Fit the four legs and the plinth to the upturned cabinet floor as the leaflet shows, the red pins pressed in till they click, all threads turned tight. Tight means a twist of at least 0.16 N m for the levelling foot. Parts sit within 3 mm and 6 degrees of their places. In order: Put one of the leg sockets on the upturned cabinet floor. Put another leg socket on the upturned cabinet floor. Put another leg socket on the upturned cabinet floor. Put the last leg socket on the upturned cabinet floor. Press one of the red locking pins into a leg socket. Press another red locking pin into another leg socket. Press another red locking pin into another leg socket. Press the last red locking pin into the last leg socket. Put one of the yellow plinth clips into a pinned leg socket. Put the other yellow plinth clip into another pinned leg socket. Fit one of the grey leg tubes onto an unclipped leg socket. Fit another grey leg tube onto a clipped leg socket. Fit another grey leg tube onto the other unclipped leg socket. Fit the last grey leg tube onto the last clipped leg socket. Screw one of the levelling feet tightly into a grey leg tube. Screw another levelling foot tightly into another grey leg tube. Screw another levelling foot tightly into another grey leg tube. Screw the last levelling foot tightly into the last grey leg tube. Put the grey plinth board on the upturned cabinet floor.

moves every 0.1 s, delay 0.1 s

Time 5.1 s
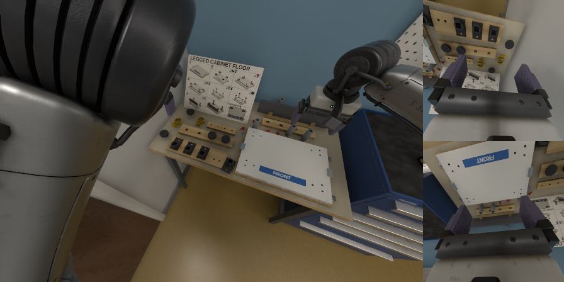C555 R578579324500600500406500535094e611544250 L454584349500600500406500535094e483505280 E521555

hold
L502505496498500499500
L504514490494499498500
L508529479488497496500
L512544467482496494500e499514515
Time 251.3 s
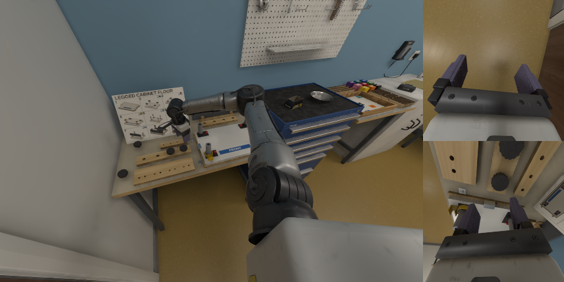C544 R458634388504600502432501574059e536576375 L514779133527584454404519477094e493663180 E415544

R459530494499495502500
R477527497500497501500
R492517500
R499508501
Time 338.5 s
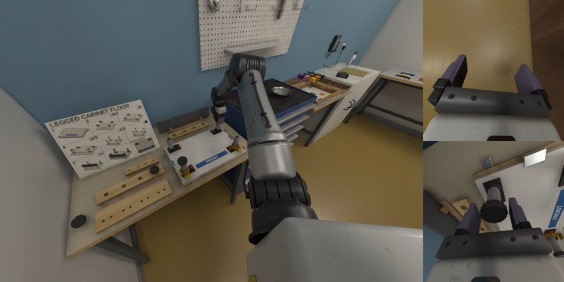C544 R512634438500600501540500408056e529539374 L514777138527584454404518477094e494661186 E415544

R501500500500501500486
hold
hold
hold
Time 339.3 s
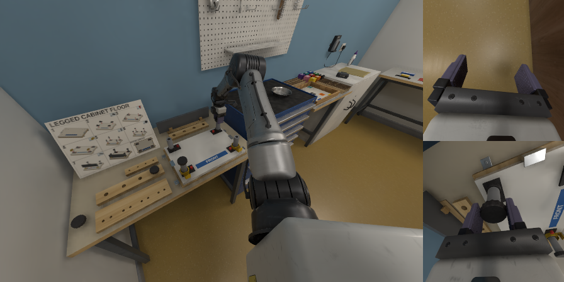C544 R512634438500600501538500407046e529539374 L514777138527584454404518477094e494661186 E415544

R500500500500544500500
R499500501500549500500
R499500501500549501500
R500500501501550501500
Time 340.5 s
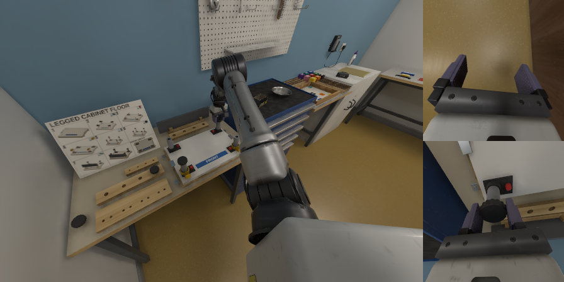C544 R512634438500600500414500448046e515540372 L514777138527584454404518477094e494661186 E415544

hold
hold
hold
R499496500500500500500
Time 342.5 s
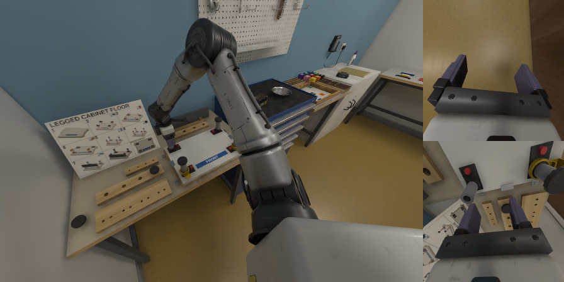C543 R445624378500600500555500417057e501520356 L514777138527584454404518477094e494661186 E415544

R452515458499467500500e473527504
R462529466500474500500e468529500
R476541478500483501500e469529497
R489542489499491501500
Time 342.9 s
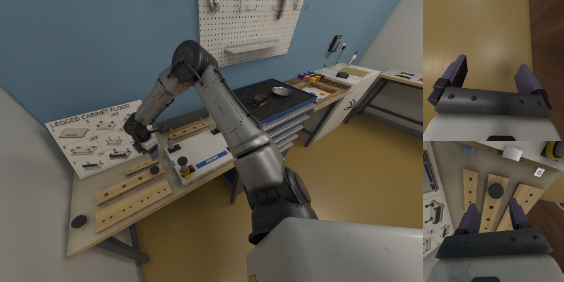C543 R427632361501600501585500448057e490531357 L514777138527584454404518477094e494661185 E415544

R497532497
R500518500
R500508501
hold
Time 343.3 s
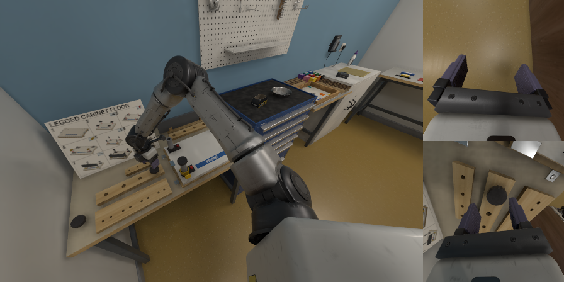C544 R425643360500600500588500452057e482539356 L514777138527584454404518477094e494661186 E415544

hold
hold
R502505499
R503509497
R504512496500499500500
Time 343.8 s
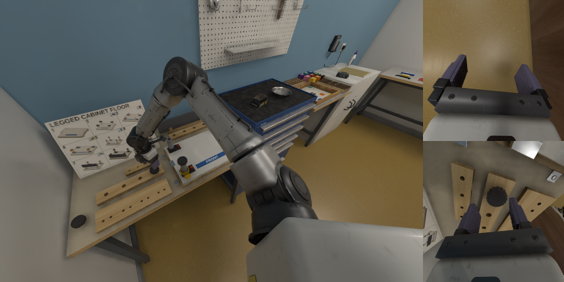C543 R426645359500600500588500452057e482540356 L514777138527584454404518477094e494661186 E415544

R503512496
R502511498
R500509500
R500512500
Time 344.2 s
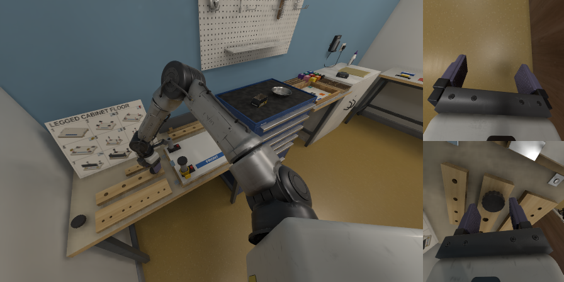C544 R427649358500600500588500453057e481541356 L514777138527584454404518477094e494661186 E415544

R500515500
R500514500
R500509500
hold
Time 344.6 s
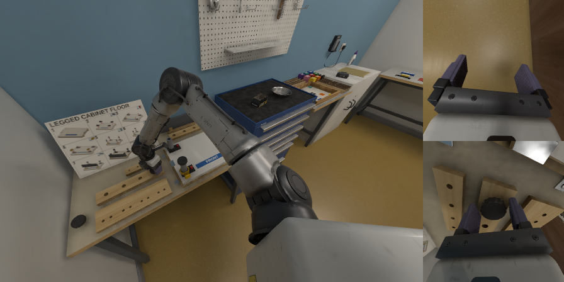C544 R427655358500600500588500453057e478545356 L514777138527584454404518477094e494661186 E415544

R500501500
hold
hold
R500500500500499500484
hold
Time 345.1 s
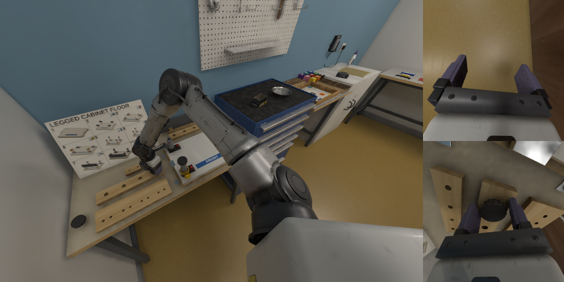C544 R427656358500600500588500453057e478546356 L514777138527584454404518477094e494661186 E415544

hold
hold
hold
hold
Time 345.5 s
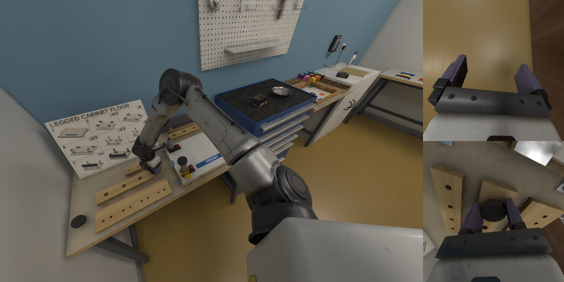C544 R427656358500600500588500453046e478546356 L514777138527584454404518477094e494661186 E415544

R500496500
R501489500500501500494
R506479502500497500500
R514470506500489499500
R527470512500478499500e538481518
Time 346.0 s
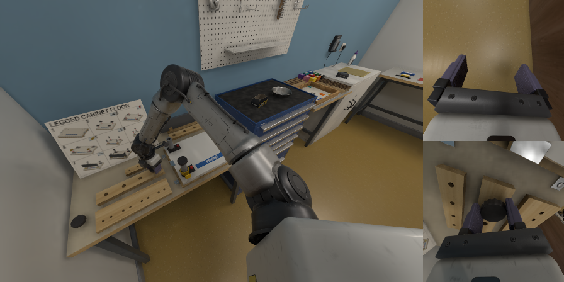C544 R428651358500600500589500454046e480542356 L514777138527584454404518477094e494661186 E415544

R541477518500467500500e551487526
R551485521500460500500e560494529
R555488522500457500500
R555489522500457499500
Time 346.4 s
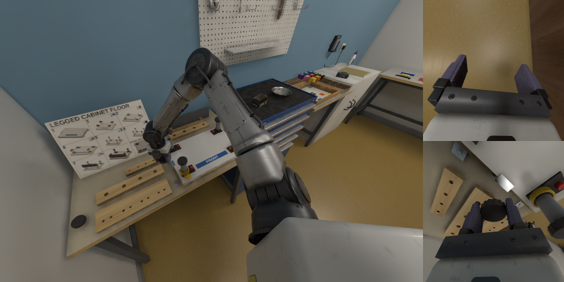C543 R443640365500600500600500497046e501536366 L514777138527584454404518477094e494661186 E415544

R553489521500457499500
R553490521500457499500e554493506
R554490522500457499500e548485498
R555488523501456499500
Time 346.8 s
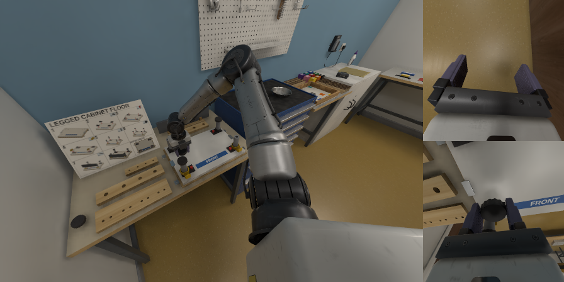C543 R466636374500600500582500557046e527535373 L514777138527584454404518477094e494660186 E415544

R555488524501456500500
R556488524500456500500
R556488524500456499500
R556488523500456499500
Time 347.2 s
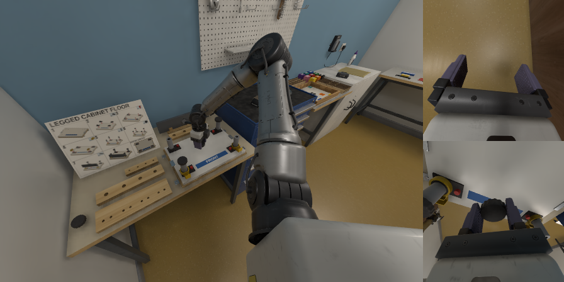C544 R492630385500600500524500597046e551527367 L514777138527584454404518477094e494661186 E415544

R556488523500455499500
R555488523500455499500
R555488523500455499500
R554488523500456500500
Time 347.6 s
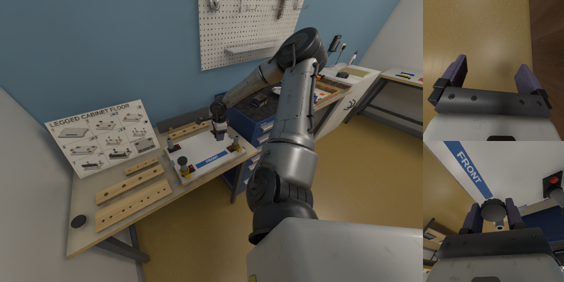C544 R516625394500600500460500592046e570526360 L515777138527584454404518477094e494661186 E415544

R552489522500457500500
R545491518500463499500
R532493513500474499500
R518496507500485500500
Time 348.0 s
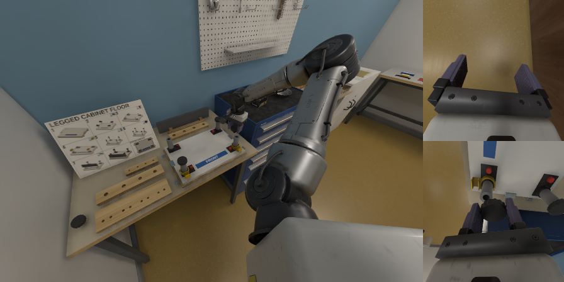C544 R535622402500600500419500559046e582529355 L515777138527584454404519477094e494661186 E415544

R506498503500493500500
R501499501
hold
hold
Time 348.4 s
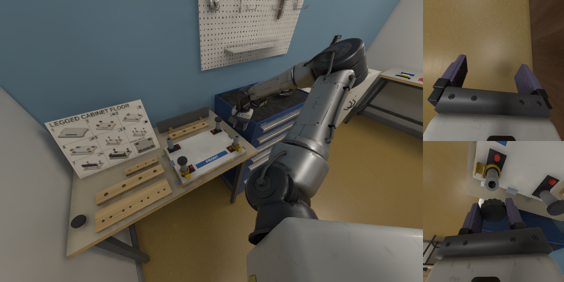C544 R539620404500600500412500547046e586530353 L514777138527584454404518477094e494661186 E415544

hold
R499501498
R497503495
R495507491
R493510488
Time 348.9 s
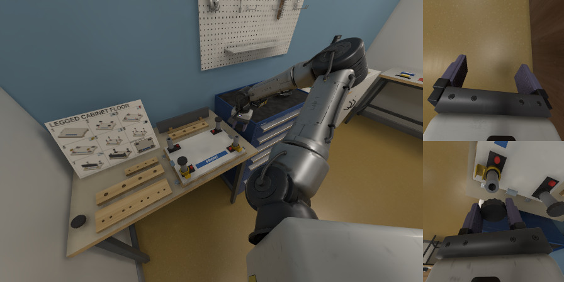C544 R539621403500600500412500547046e586530353 L514777138527584454404518477094e494661186 E415544

R494511490
R496510493
R498508496
R499505499
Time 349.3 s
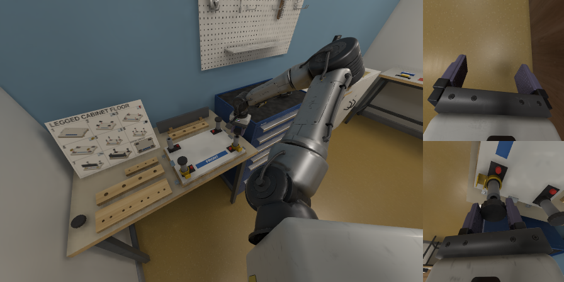C544 R536626399500600500412500547046e584530355 L514777138527584454404518477094e494661186 E415544

hold
R500501500
hold
R500500500
hold
R500500500
R500501500
R500503500
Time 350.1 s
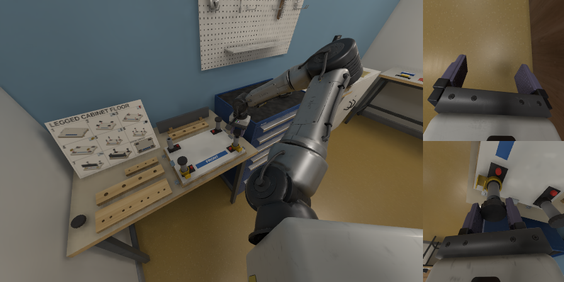C544 R536627399500600500412500547046e584530355 L514777138527584454404518477094e494661186 E415544

R500505500
R500505500
R500505500
R500505500
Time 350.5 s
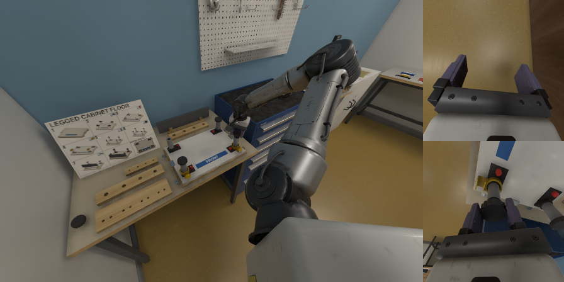C544 R536629399500600500412500547046e583531356 L514777138527584454404518477094e494661186 E415544

R500500500
hold
hold
hold
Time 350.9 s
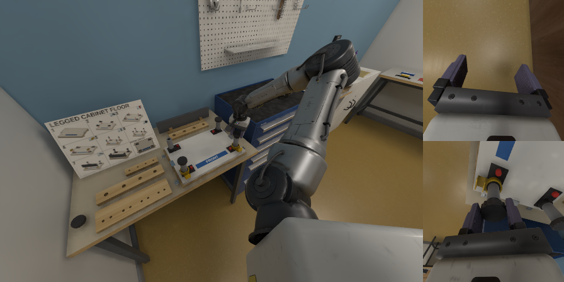C543 R536629399500600500412500547046e583531356 L514777138527584454404518477094e494661186 E415544

hold
hold
R500500500501525500500
R500500500501549500500
R500500500500559500500
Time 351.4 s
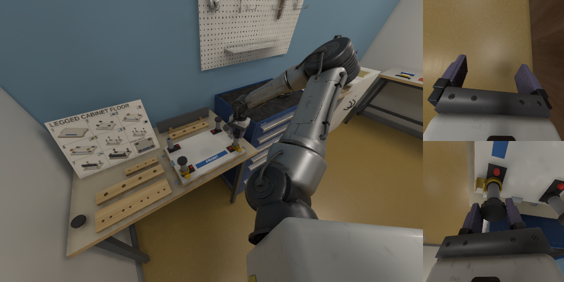C544 R536629399500600501426500567046e582530356 L515777138527584454404519477094e494660186 E415544

R500500500500560500500
R500500500501560500500
R500500500501560500500
R500500500500560501500
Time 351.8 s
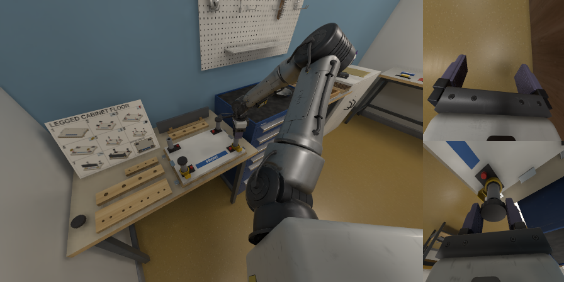C543 R536629399500600501504499600046e573523357 L514777138527584454404519477094e494661186 E415544

R500501500500560501500
R500501500500560500500
R500500500500560500500
R500500499500560500500
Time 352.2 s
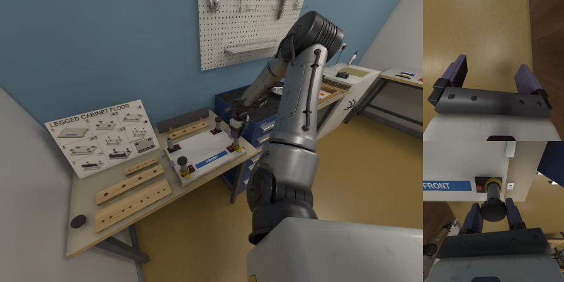C543 R536629399500600501586500551046e559516358 L514777138527584454404518477094e494661186 E415544

R500501499500560500500
R500501500500560500500
R500501500500560500500
R499501499500560500500
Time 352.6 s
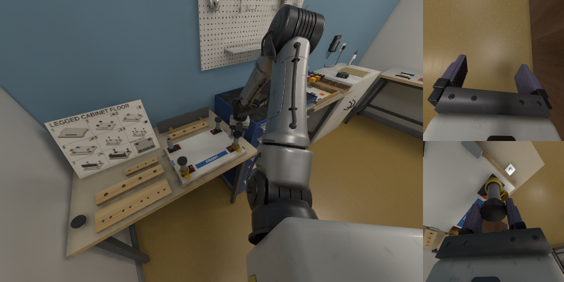C543 R536629399500600501597500476046e549513358 L514777138527584454404519477094e494661186 E415544

R499501499500560500500
R500501499500560501500
R500501500500560501500e480500500
R499501500500560500500
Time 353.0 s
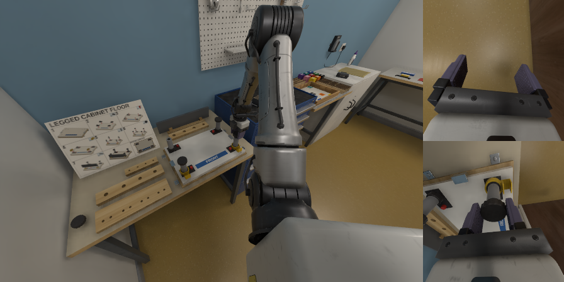C543 R536630399500600501532500405046e536512358 L514777138527584454404519477094e494661186 E415544

R499501500500560500500
R499501500501559501500
R500501500501560501500
R500501500500560500500
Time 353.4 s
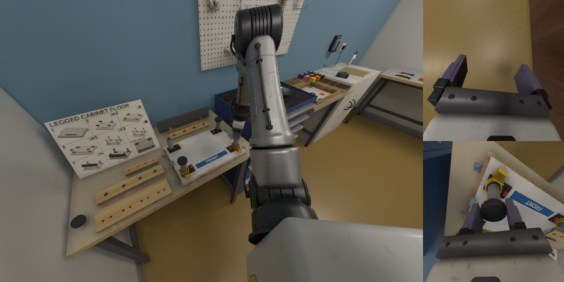C543 R536630399500600501457501410046e528513358 L515776138527584454404519477094e493660186 E415544

R500501500500560500500
R499501500500560500500e474507500
R500500500501556500500
R500500500501535500500
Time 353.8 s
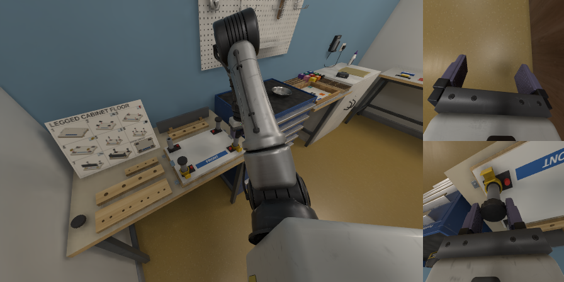C544 R536630399500600500403500476046e516515358 L514777138527584454404518477094e494660186 E415544

R500500500500513500500
hold
hold
R500500500500500500510
hold
